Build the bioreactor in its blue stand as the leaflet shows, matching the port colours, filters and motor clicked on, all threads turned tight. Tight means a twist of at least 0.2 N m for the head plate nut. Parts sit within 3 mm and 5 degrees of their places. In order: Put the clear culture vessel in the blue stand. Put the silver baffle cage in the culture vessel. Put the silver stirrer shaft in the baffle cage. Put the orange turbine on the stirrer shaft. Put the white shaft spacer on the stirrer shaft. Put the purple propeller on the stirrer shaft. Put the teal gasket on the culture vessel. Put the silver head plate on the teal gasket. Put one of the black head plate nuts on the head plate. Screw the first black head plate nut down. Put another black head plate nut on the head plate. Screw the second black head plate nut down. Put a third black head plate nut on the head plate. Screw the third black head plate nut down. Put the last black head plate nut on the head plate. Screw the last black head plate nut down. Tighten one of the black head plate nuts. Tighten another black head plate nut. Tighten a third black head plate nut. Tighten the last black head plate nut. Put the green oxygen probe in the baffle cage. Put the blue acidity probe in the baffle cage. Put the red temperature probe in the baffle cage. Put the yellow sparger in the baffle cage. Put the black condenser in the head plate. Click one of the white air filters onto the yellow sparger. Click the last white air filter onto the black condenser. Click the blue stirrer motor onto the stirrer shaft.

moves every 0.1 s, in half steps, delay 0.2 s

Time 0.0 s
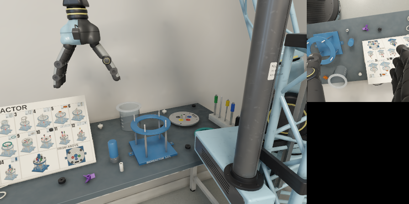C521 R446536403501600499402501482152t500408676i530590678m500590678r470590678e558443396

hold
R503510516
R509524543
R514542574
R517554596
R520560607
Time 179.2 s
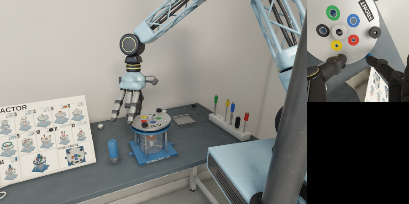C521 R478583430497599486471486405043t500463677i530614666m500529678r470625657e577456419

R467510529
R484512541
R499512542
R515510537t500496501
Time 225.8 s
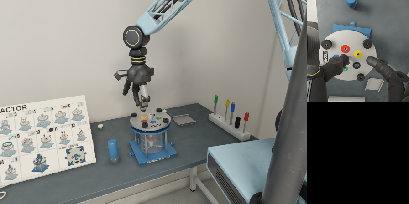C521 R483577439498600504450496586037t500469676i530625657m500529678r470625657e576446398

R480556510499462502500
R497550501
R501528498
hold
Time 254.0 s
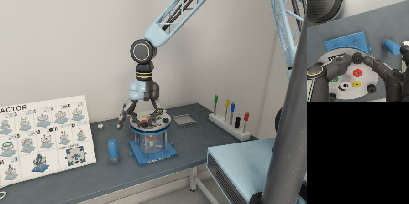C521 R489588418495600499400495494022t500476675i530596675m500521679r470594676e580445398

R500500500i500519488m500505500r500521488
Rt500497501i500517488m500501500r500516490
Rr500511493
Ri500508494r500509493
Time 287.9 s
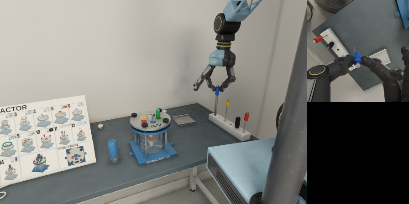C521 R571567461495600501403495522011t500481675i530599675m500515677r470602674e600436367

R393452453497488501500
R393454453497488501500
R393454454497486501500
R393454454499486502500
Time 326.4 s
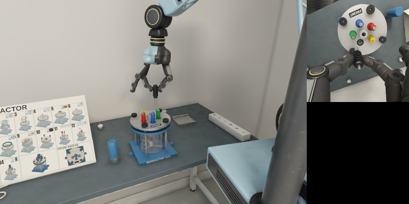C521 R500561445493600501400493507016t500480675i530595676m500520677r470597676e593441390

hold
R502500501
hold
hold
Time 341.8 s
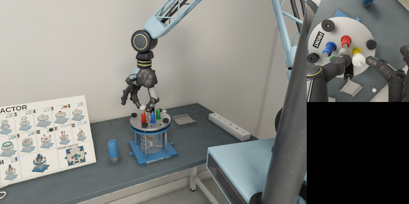C521 R487580441493600505423491563032t500472675i530597674m500528677r470602673e580445398

Rt500498501i500517490m500500501r500515490
Ri500516489m500501501r500512491
Ri500510493r500509493
Ri500508494r500506495
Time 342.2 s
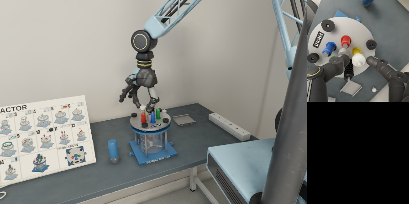C521 R487580441493600505423491563036t500470675i530614665m500529678r470617664e580445398

R500482500t500498500i500505496m500501500
R500452500
R509432518500494500500
R526434550498484499500
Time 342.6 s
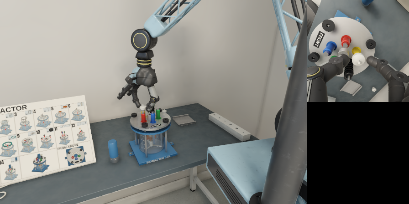C521 R487578441493600505423491564038t500469676i530623658m500530678r470623658e580445398

R541464587498472499500e532506530
R549502609499466497500
R552532616499462497500
R551548615499462497500
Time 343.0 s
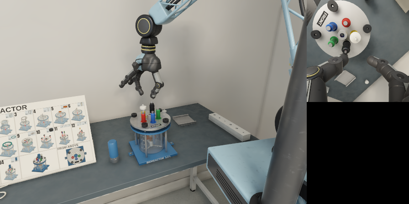C521 R493567453492600504415491552039t500467676i530624657m500530678r470623658e586444396

R551552614501462498500
R552552612501464498500
R551552614501464498500
R551552614501464498500
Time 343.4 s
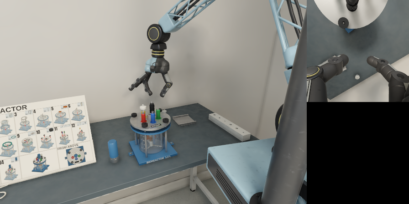C521 R503577476493600500404493527040t500467676i530624657m500530678r470623658e590451414

R547554612503464499500
R544556611503466499500e524566586
R535562612503470499500e519574588
R525568611503474499500
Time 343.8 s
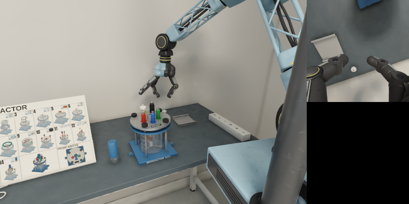C521 R513587499494600498400494502040t500467676i530624657m500530678r470623658e595462432

R509574606503480499500
R494580601503486499500
R483578589
R478566568502498501500
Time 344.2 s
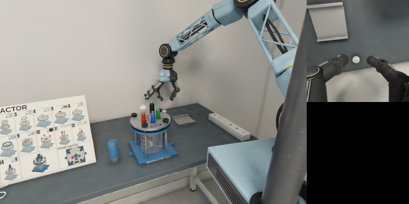C521 R517602521495600497401494484040t500467676i530624657m500530678r470623658e597479450

R482542542
R490518518
R496502505
hold
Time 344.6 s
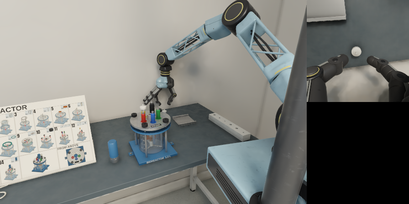C521 R514614534495600497402494482040t500467676i530624657m500530678r470623658e591495461

hold
R501520498
R502538501
R502552501
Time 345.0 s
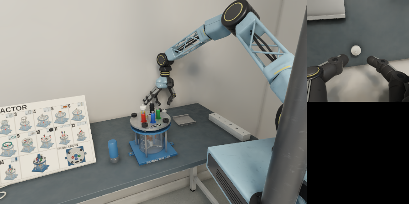C521 R514614534494600498402494482040t500467676i530624657m500530678r470623658e591495461

R500548500
R499540497
R498532499
R500518500
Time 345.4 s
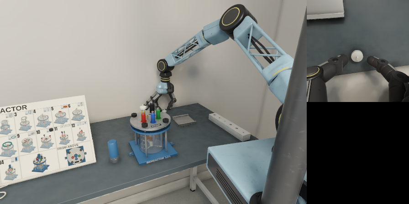C521 R514624534495600498402494483040t500467676i530624657m500530678r470623658e590499464

hold
hold
hold
Rt500501500m500498500
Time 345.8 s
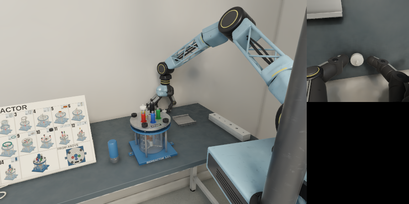C521 R514627534494600498402494483040t500467676i530624657m500530678r470623658e589501465

Rt500504500m500494500
hold
Rt500504500m500494500
Rt500504501m500494500
Rt500504501m500494500
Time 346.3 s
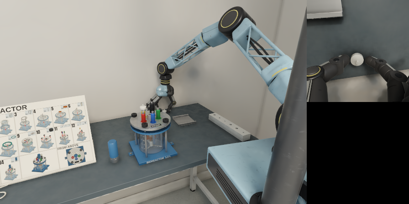C521 R514627534494600498402494483032t500470676i530624657m500525678r470623658e589501465

Rt500505500m500494500
Rt500507498i500499501m500489496
Rt500520492i500494505m500469485r500498502
Rt500533484i500493506m500452470r500494505
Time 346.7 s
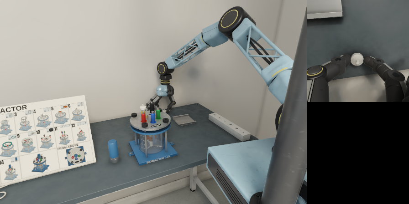C521 R514627534494600498402494483025t500473676i530624657m500522679r470623658e589501465

Rt500536481i500492506m500448466r500491508
Rt500537481i500492506m500448466r500491507
Ri500492506r500492506
Rt500535482i500492505r500493505
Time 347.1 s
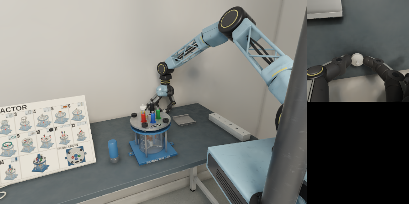C521 R514627534494600498402494483021t500476675i530617663m500520677r470617663e589501465

Ri500492505
R501496498i500492505
R505478485i500492505r500501499
R509456465i500492505e521456475
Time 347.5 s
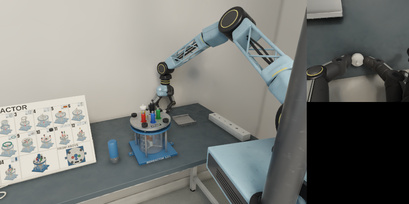C521 R514627534494600498402494483021t500476675i530607670m500520677r470607671e589501465

R507436435e524432459
R502428410e522416446
R491426398500502500500e514412437
R485426396e507418435
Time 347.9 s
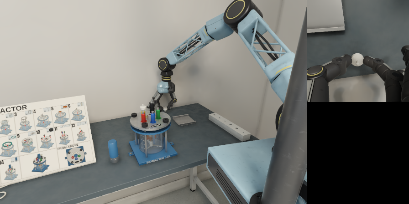C521 R515617525494600498402494482021t500476675i530599675m500520677r470603673e592493460

R479426398498504499500e503426434
R476426400
R474426399
R474426399498502499500
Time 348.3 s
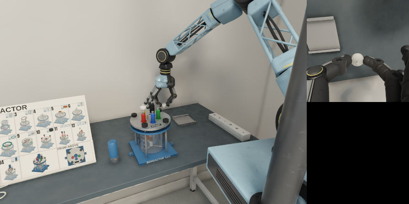C521 R512602504494600499401494485021t500476675i530598675m500520677r470603673e594475446

R472426398498504499500
R472426398
R472426400496504499500
R474426401
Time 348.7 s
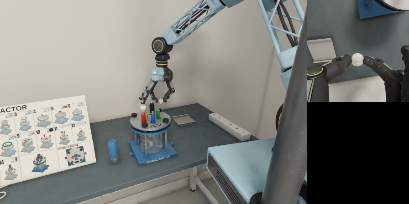C521 R507587484494600500401495486021t500476675i530598675m500520677r470603673e594461431

R472426398497502501500
R472426398497502501500
R471430396498504499500
R472442400498504499500e498468428
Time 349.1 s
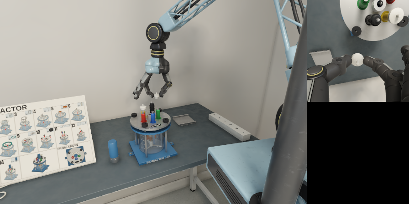C521 R501573464494600499401494488021t500476675i530598675m500520677r470603673e593450414

R479480424
R489514456
R495524484
hold
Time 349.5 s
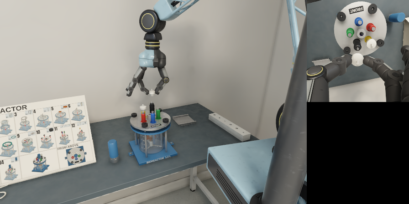C521 R497564446495600500401495491021t500476675i530598675m500520677r470603673e592444399

hold
hold
hold
R500500500
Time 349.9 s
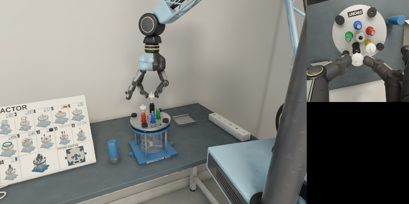C521 R496567445495600499401495490021t500476675i530598675m500520677r470603673e592444399

R500504500
R501512503497500501500
R501518503
R501518503497500501500
R501516498
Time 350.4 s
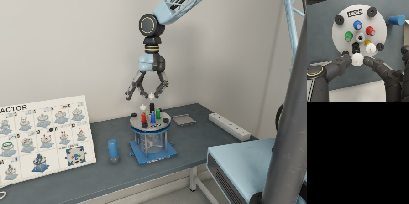C521 R496568445494600498401494490021t500476675i530598675m500520677r470603673e592444400

R501516498
R500512500
hold
R500504500
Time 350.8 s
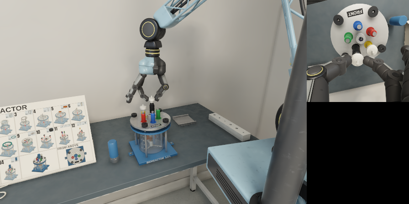C521 R496571445494600497401494490021t500476675i530598675m500520677r470603673e591445403

hold
hold
R500512500
R500520500
R500526500
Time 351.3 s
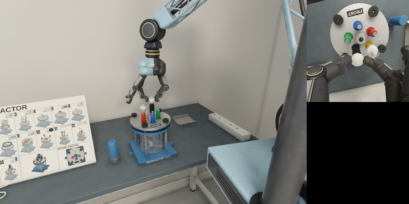C521 R496572445494600497401494490021t500476675i530598675m500520677r470603673e591445403

R500532500
hold
R500530500
hold
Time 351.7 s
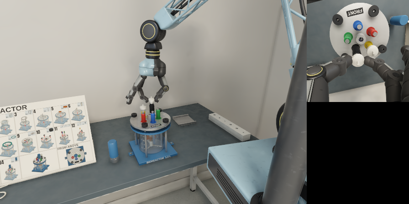C521 R496572445493600498401493490021t500477673i530598675m500521677r470603673e591446404

hold
R500520500499500502500
R502510501
R503500499499500502500
R502492501499500502500
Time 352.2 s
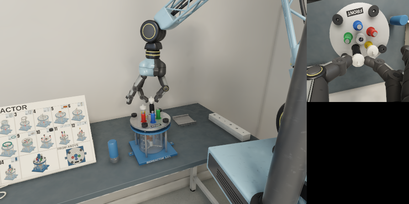C521 R496572445493600498401493490021t500477673i530598675m500521677r470603673e591445403

R500492500501500503500
hold
hold
hold
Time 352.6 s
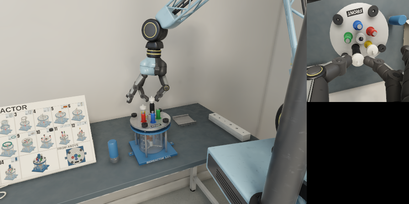C521 R497571445491600498401491491021t500477674i530598675m500521677r470603673e592445401

R500506500499500502500
R500510500
R499510502
R500504500
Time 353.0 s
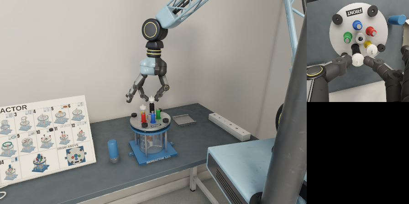C521 R497571445491600498401491490021t500477674i530598675m500521677r470603673e592445401

hold
hold
Rt500518493m500470487r500502499
Rt500499500m500499500r500501500
Rm500500501
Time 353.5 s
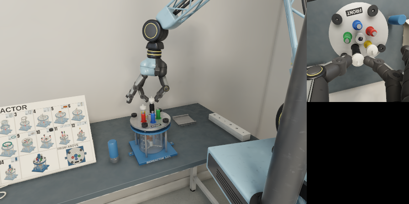C521 R497572445490600498401490491021t500477674i530598675m500521677r470603673e592445402

Rm500500499
Rt500499500m500500499r500499501
Ri500502499m500500499r500501499
Rt500495500i500503498m500504500
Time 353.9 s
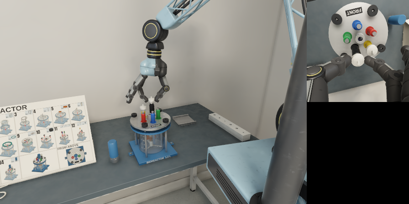C521 R496572445490600498401490491025t500475674i530598675m500523678r470603673e592445402

Rt500495500m500504500r500502499
Rt500495500m500504500r500499501
Rt500498501i500507496m500503500r500504497
Rt500499501i500514491r500511493
